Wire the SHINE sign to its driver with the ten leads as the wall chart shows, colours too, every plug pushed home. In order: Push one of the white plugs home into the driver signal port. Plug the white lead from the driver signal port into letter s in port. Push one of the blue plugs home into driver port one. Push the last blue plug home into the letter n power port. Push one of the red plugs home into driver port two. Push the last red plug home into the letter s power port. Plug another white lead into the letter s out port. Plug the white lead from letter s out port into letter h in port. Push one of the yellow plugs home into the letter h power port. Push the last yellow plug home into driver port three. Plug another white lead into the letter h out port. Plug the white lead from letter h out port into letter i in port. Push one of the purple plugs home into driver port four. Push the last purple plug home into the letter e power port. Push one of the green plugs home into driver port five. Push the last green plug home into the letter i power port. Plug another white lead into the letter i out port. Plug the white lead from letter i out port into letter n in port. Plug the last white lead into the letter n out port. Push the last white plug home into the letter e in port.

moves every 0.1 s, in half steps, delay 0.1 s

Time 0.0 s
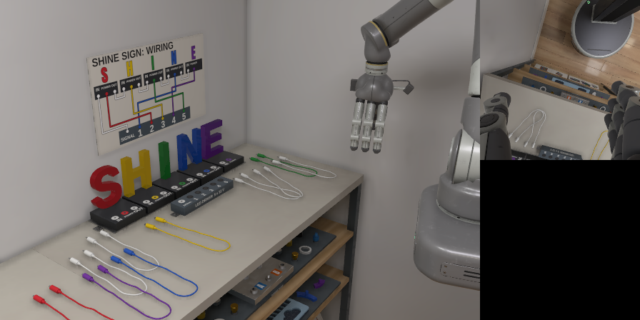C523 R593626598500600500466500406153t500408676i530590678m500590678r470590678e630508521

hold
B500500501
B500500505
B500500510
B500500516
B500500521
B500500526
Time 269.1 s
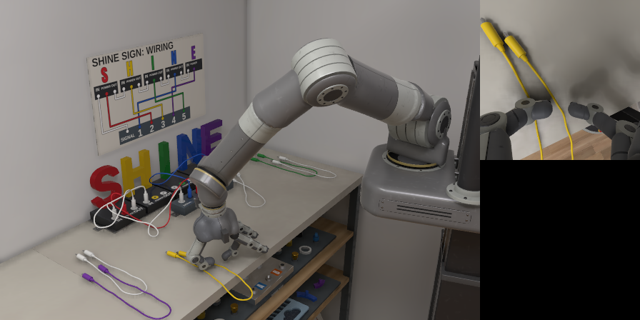C523 R485692539503598521589488545022t500477658i530625656m500522660r470623658e542553485

R494436500506494503500
R493440498525470512500e559460473
R489448497543446523500e583464454
R489468494544440530500
R487488495540444532500
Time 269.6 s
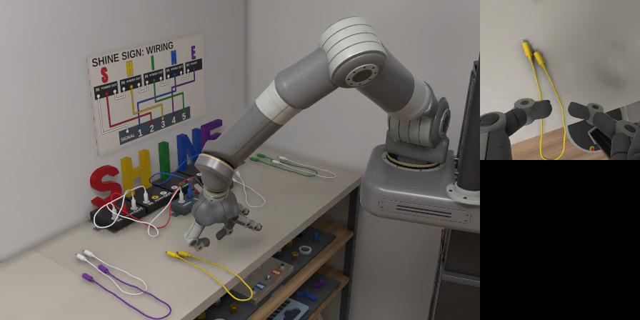C523 R482676539482591538574487566023t500476658i530625656m500522660r470623658e558544477

R486500502535450533500
R484506504528456531500
R487510506523460531500
R485514508520460531500
R481520509516466526500
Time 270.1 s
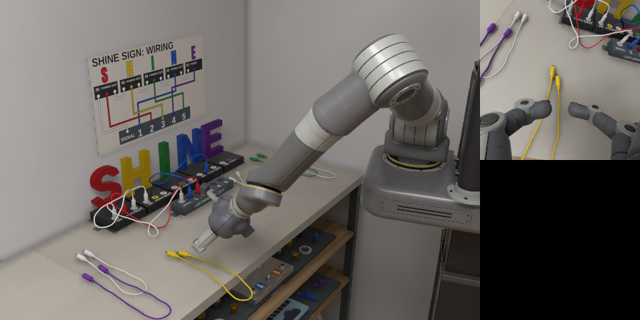C523 R477676539440568543545484588023t500476658i530625656m500522660r470623658e564554467

R478526509512474522500
R484520506506484513500
hold
hold
hold
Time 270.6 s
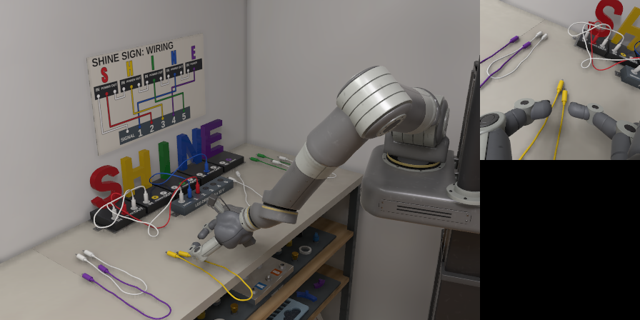C523 R473680540426556536532482593023t500476658i530625656m500522660r470623658e559563465

R465520521500486500500e446520527
R429540541500472500500e395538563
R423550546499470499500e393544570
R439548537499474499500e415548564
R462542524500482500500e440542547
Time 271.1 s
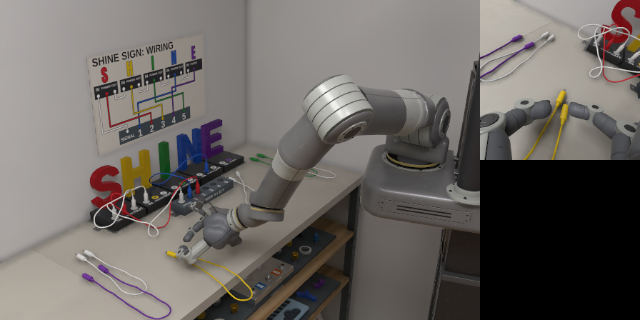C523 R459688548421557523515482597023t500476658i530625656m500522660r470623658e539572478

R478536515500490500500e465534527
R487524506
R497514503500498500500
R500508500
hold
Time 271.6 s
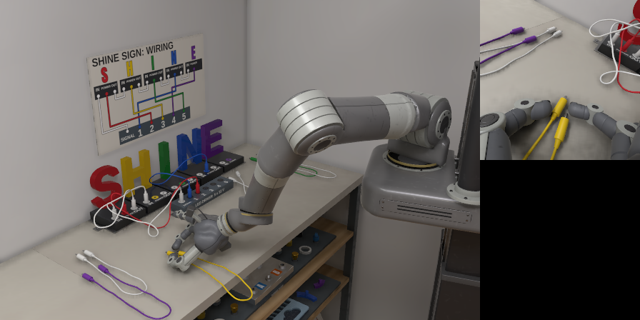C523 R455694550419556517508482598022t500476657i530625656m500522660r470623658e534578482

R501508501
Rt500499501
Rt500500501r500501499
Rt500505501m500495500
hold
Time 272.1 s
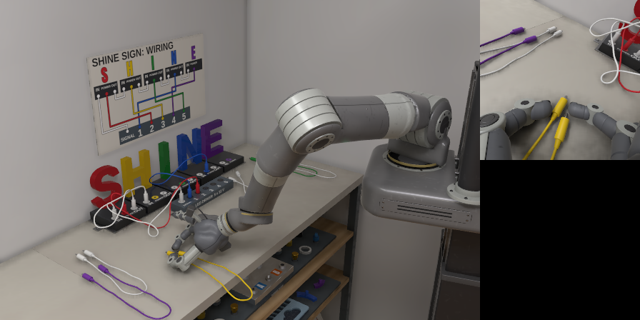C523 R455695550419557516508483598021t500477658i530625656m500521660r470623659e533577482

Rr500502498
Rt500504500m500495500
Rt500504500
Rm500495500
Rt500505499m500500501
